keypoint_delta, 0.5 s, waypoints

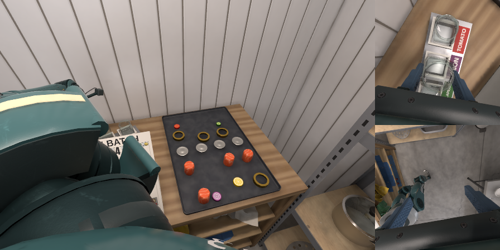R 339 199 -357, 0 100 0, 35 0 -94, 110. L -374 521 570, 21 97 14, 59 -1 -81, 58. Base. Head 50 42. Camera 636, 0 67 74, 100 0 0

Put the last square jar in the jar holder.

R500500500 L501514499498501504504500496 B500500500 E499500
